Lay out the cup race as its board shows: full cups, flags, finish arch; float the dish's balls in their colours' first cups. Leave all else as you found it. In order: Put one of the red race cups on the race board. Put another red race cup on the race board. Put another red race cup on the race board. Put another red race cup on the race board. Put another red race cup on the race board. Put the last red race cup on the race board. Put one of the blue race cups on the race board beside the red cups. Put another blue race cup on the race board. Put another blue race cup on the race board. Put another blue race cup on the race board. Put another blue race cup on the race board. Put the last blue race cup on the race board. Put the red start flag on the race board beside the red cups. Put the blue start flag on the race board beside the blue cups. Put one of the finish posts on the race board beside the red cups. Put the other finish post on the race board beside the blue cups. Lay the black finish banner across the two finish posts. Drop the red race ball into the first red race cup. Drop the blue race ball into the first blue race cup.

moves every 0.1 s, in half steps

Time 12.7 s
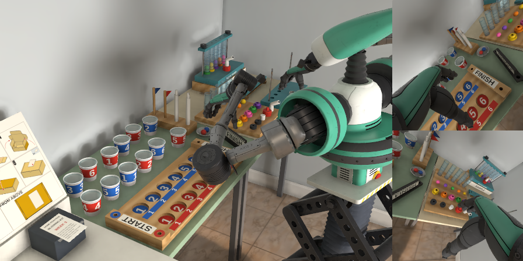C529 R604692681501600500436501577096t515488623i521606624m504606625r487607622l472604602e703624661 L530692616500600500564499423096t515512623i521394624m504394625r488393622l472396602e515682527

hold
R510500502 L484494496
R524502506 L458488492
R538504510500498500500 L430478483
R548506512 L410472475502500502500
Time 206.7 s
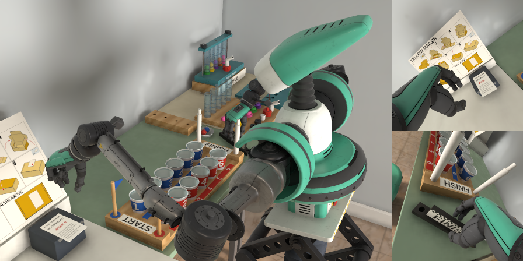C529 R548738668500600500414500448033t515522624i524571626m506571625r490540566l479539560e630659639 L424671486496600502587504450028t515475624i524432625m506431625r490460566l479461559e505647415

R502500500t500505500i500494500m500496500
R502500498i500494500m500496500
Rt500504500i500494500m500496500
Rt500504500i500494500m500496500
Rt500504500i500494499m500496500
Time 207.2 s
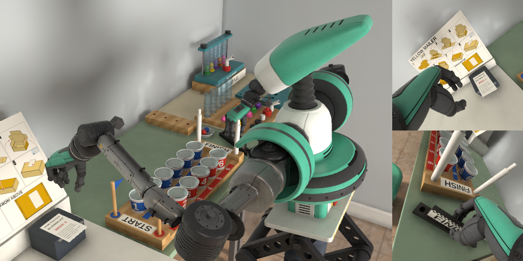C529 R548738668500600500414500448019t515529624i524561626m506565625r490540566l479539560e630659639 L424671486496600502587504450028t515475624i524432625m506431625r490460566l479461559e505647415

Rt500504500i500494499m500496500
Rt500504500i500495500m500496500
Rt500504500i500496500m500496500
Rt500499500i500501500m500495500
Rt500499500m500495500
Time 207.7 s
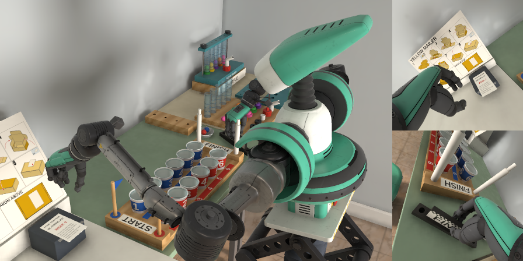C529 R548738668500600500414500448011t515532625i524557626m506558625r490540566l479539560e630659639 L424671486496600502587504450028t515475624i524432625m506431625r490460566l479461559e505647415

Rm500495500
Rt500501500m500500499
Rt501506498i499497499m500499499r500500499l500500499
Rt501509498i499496499m500498499r500500497l500500497
hold
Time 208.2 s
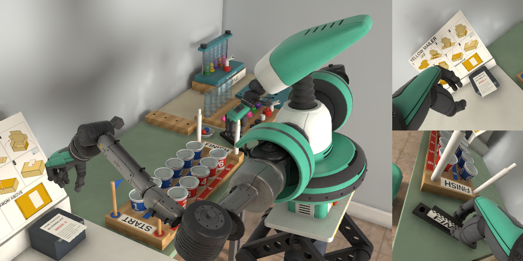C529 R548738668500600500414500448009t515533624i523557625m507557625r490540564l479539558e630659639 L424671486496600502587504450028t515475624i524432625m506431625r490460566l479461559e505647415

Rm500497498r500500497l501500497
Rr500500497l501501498
Rl501501498
Rt500506498r500500497l500500498
hold
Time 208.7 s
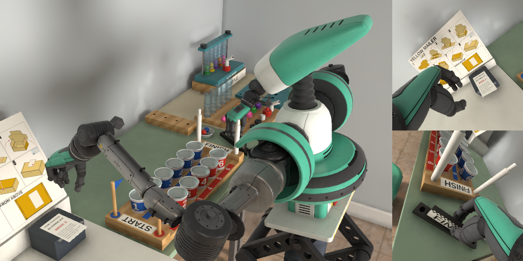C529 R548738668500600500414500448008t515533624i523557625m507557625r491540560l479540554e630659639 L424671486496600502587504450028t515475624i524432625m506431625r490460566l479461559e505647415

Rm499497499r499501498l500501498
hold
hold
R500494500r500501499
R500474500500498500500
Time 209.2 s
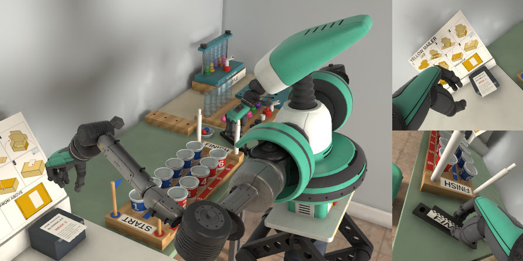C529 R548737668500600500414500448009t515533624i523557625m506557625r490541558l479541553e630659639 L424671486496600502587504450028t515475624i524432625m506431625r490460566l479461559e505647415

R500448500500496500500
R500420498500490498500
R498400498500484498500
R496392496500480500500
R496392494500478500500
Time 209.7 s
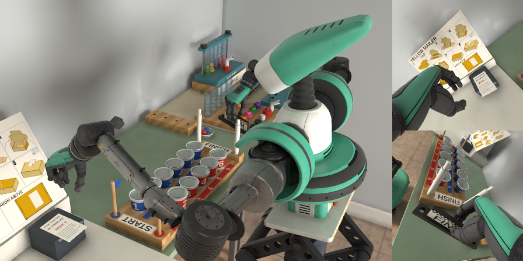C529 R547714667500600500422500438009t515533624i523557625m506557625r490541558l479541553e631652639 L424671486496600502587504450028t515475624i524432625m506431625r490460566l479461559e505647415

R494392490500476500500
R488394486500476498500
R480400478500476498500
R472408470500476500500
R462432458500480500500
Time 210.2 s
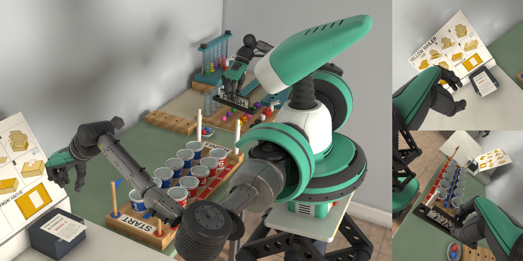C529 R542688662499600500437500422009t515533624i523557625m506557625r490541558l479541553e624659641 L424671486496600502587504450028t515475624i524432625m506431625r490460566l479461559e505647415

R454458450500482498500
R445484437500482498500
R439498431500484500500
R449512442500488500500
R464516460500492502500
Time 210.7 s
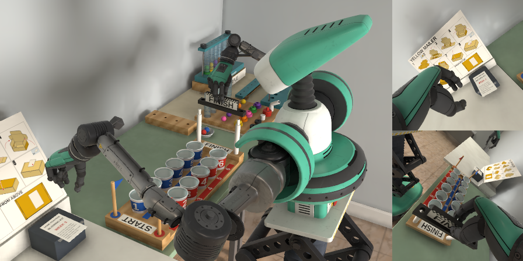C529 R528686646501600500449501414009t515533624i523557625m506557625r490541558l479541553e610667643 L424671486496600502587504450028t515475624i524432625m506431625r490460566l479461559e505647415

R484512480
R496504494t499505499i500496499m500497499r500501499
hold
hold
R500500498494498500500
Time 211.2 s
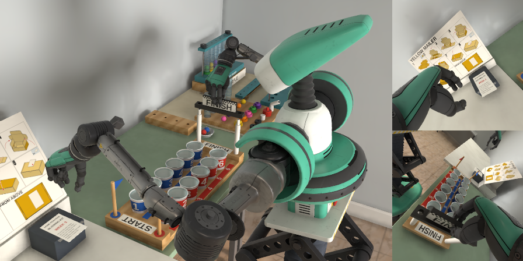C529 R526687645500600500449500414009t514533624i524556625m506557625r490542557l479541552e609669643 L424671486496600502587504450028t515475624i524432625m506431625r490460566l479461559e505647415

R498502496490496500500
hold
R500502498
R502502500t501507498i499498499
hold
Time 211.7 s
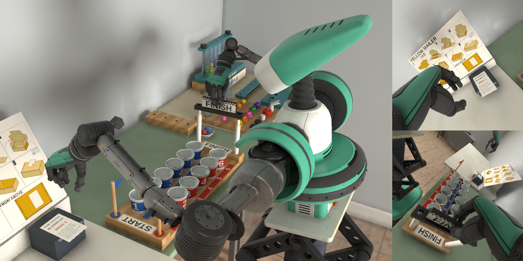C529 R526688644500600496451496413009t514533624i524556625m506557625r490542557l479541552e608669642 L424671486496600502587504450028t515475624i524432625m506431625r490460566l479461559e505647415

hold
hold
R500498498504508500500
R502498496506516500500
R502498496504512502500
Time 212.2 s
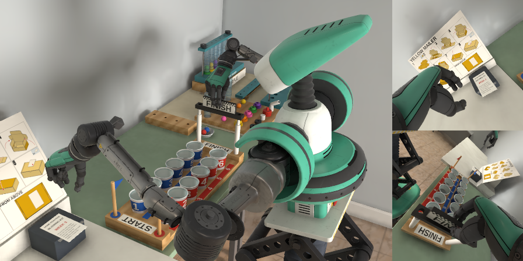C529 R526688644500600499445499417008t514533624i523556625m506557625r490542557l479541552e610669642 L424671486496600502587504450028t515475624i524432625m506431625r490460566l479461559e505647415

hold
hold
hold
hold
R500498502500498500500
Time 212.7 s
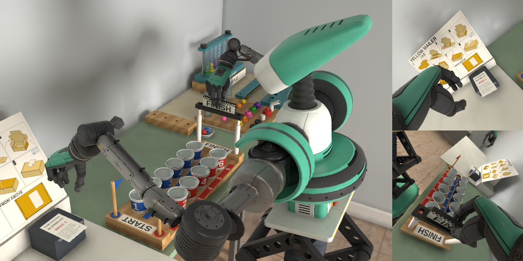C529 R526688644499600499445498417008t514533624i523556625m506557625r490542557l479541552e611668642 L424671486496600502587504450028t515475624i524432625m506431625r490460566l479461559e505647415

R500498502500496502500
R500498502500496502500
hold
hold
hold
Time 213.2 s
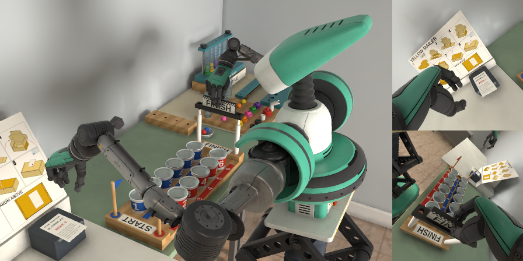C529 R526688644498600499446498416008t514533624i523556625m506557625r490542557l479541552e610669642 L424671486496600502587504450028t515475624i524432625m506431625r490460566l479461559e505647415

R502500498
R502502498t502506499i499496499
R500510498e506496500
R500516498e506496500
R500512500
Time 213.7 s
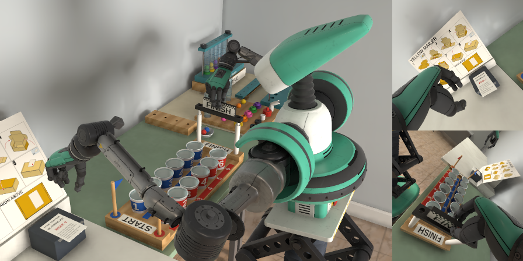C529 R526691644498600499446498416009t515533625i523556625m506557625r490542557l479541552e611668642 L424671486496600502587504450028t515475624i524432625m506431625r490460566l479461559e505647415

hold
hold
hold
R500486500
R502478500
